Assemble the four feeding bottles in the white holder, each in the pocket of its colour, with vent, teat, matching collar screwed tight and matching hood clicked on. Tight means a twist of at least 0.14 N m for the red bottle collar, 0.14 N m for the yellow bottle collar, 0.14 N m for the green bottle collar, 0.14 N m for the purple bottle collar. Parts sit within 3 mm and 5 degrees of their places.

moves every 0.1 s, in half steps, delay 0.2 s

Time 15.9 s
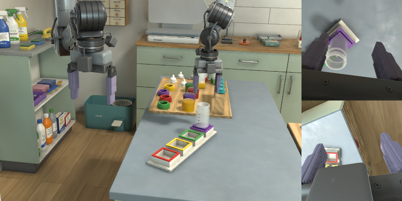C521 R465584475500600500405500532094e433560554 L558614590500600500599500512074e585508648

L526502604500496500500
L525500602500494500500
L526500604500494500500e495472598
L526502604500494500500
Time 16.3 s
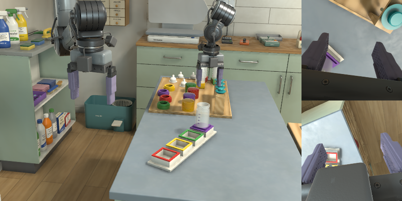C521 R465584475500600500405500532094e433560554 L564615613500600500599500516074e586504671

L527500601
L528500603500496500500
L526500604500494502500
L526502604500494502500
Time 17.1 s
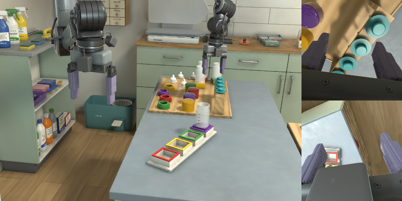C521 R465584475500600500405500532094e433561553 L576615660500600500597500523074e573490711

L528500603500494498500
L528500603500494498500
L526500604
L527500601500496500500
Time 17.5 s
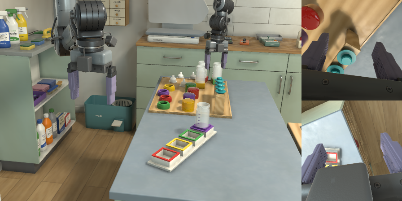C521 R464584475500600500405500532094e433561553 L582615683500600500596500528074e564483722

L525502602500494500500
L525502602500494500500
L525502602500494500500
L525502598
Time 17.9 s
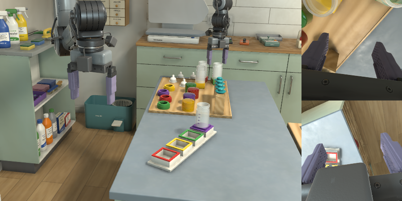C521 R464584475500600500405500532094e433561553 L587615706500600500595500531074e558479727

L520502580502496500500
L513504555
L508504527500498500500
hold
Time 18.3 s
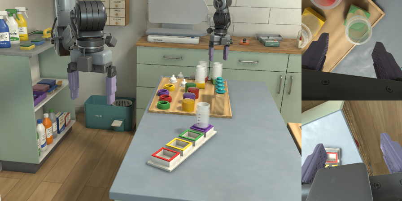C521 R465584475500600500405500532094e433561553 L592616724500600500594500534074e558479727

hold
hold
L502520502
L502544504
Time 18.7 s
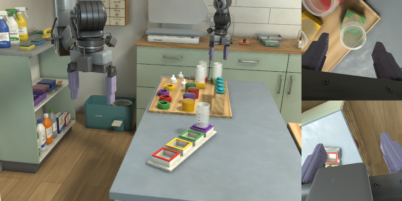C521 R465584475500600500405500532094e433561553 L592616725500600500594500534074e558479727

L500560500
L500566500
L500558500
L500542500
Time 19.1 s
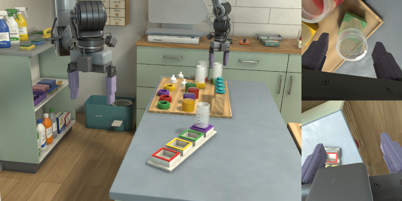C521 R465584475500600500405500532094e433561553 L593628725500600500594500534074e564488721

L498522502
hold
L500500500
L502500498500500498468
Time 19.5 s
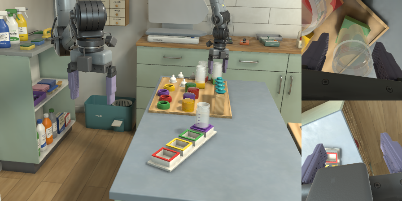C521 R464584475500600500405500532094e433561553 L592634725500600500594500534074e566493718

hold
hold
hold
hold
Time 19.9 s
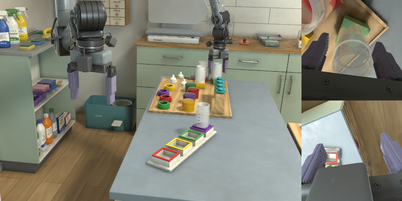C521 R465584475500600500405500532094e433561553 L593634725501600500594499534066e566493718

hold
hold
hold
L500474500
L500446500
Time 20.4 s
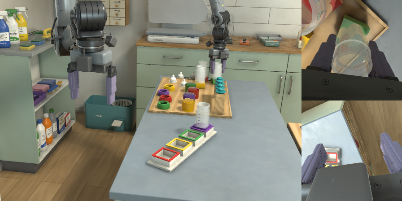C521 R465584475500600500405500532094e433561553 L593634725501600500594499534051e566493718

L501422504
L500406500
L500396500500500502500
L500394500
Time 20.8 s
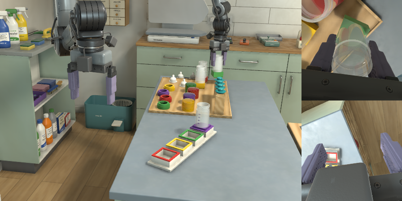C521 R465584475500600500405500532094e433561553 L593618725501600500594499534051e559480726

L499396494e438446536
L496404482e441458530
L485432449500504500500
L475464419500508500500
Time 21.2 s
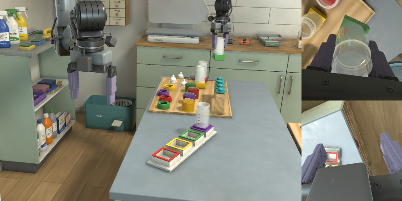C521 R465584475500600500405500532094e433560553 L592595723501600501594499534051e545467735

L469488401498510502500
L469496399498512502500
L471500399500512500500
L470500397500512500500
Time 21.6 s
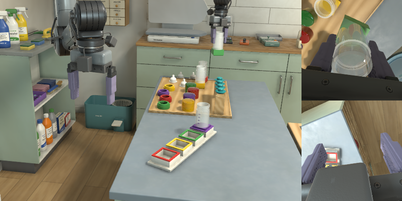C521 R465584475500600500405500532094e433560554 L586590703500600500596500527051e545466735

L470500397500512502500
L470500397500512500500
L470500397498514500500
L471500399498514500500
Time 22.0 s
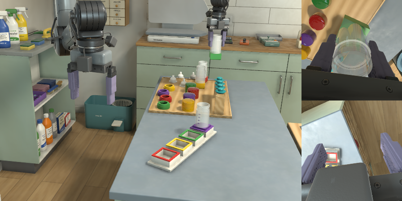C521 R465584475500600500405500532094e433560554 L579590680500600501598500518051e554472730

L471500399500512500500
L468500397500512500500
L470500397500512500500
L471500399500512502500e562550421
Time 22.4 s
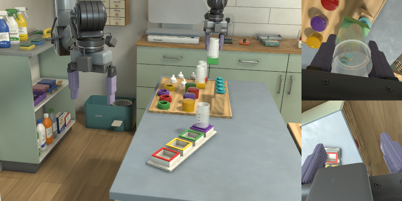C521 R465584475500600500405500532094e433560554 L572590657500600500600500508051e566482720

L469498399500512502500
L471498399500512500500
R500500500 L470500397500512500500
L471500399500512500500e544530387
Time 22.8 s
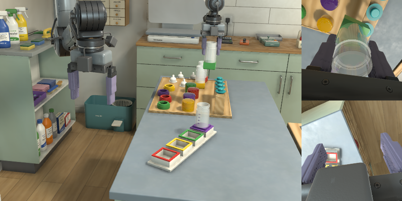C521 R465584475500600500405500532094e433561553 L566590634500600500600500499051e579493701

L469500399500512500500e542506376
L469500399500512500500e537488368
L471500399500512500500e527476363
L471498399500512500500e513480369
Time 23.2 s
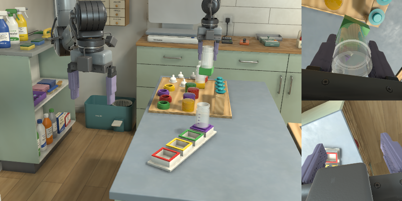C521 R465584475500600500405500532094e433561553 L559590612500600500599500489051e588496673

L471498399498512500500e498490379
L469500399500512500500e490484380
L469500399500512500500e481486384
L471500399498512500500e475496400
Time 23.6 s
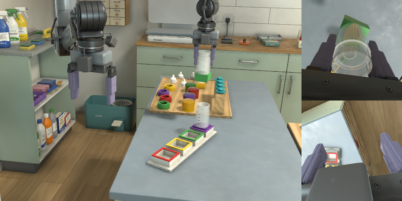C521 R465584475500600500405500532094e433560554 L552590589500600501598500480051e589492644

L471500399498512500500
L471502399500512500500
L469516403500512500500
L473534415500512500500
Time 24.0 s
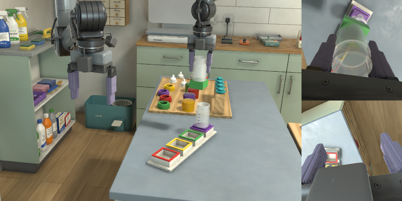C521 R465584475500600500405500532094e433561553 L546590566500600501596500471051e581492622

L482564440498508500500
L489590465498504500500
L493602481
L496598486500502498500
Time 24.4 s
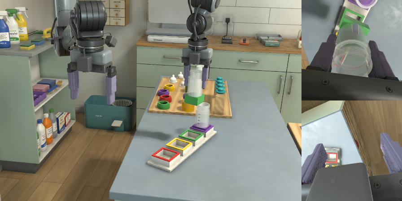C521 R465584475500600500405500532094e433561553 L541604552499600501594501465051e571501609

L499580492
L501558496
L502532500
L500510500
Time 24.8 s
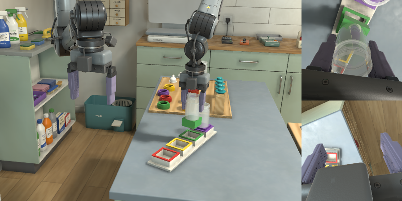C521 R464584475500600500405500532094e433561553 L540621549500600501593500464051e563511606

hold
hold
L500516502500498500500
L500534500
L498538500498498500500
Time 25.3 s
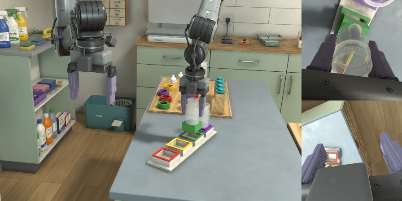C521 R465584475500600500405500532094e433561553 L541623549500600500593500464051e562513606

L500532500
L502530500
L500526500
L500516500
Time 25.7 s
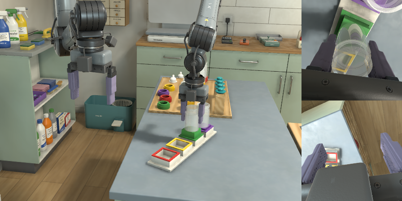C521 R465584475500600500405500532094e433561553 L541631549500600500594500465051e558517605

hold
hold
L502502500500500500517
hold
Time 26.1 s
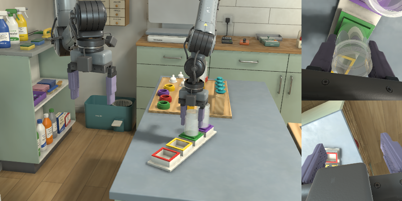C521 R465584475500600500405500532094e433561553 L540634549500600500594500465051e557518605

hold
hold
hold
hold
hold
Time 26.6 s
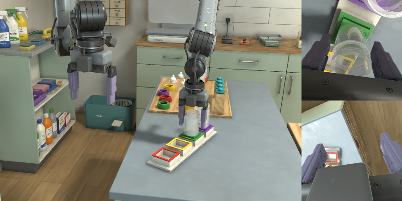C521 R465584475500600500405500532094e433561553 L541634549500600500594500465068e556519605

hold
L500474500
L500446502e531466504
L503424506e541452509
L502414516500500500506
L509438551500504502500
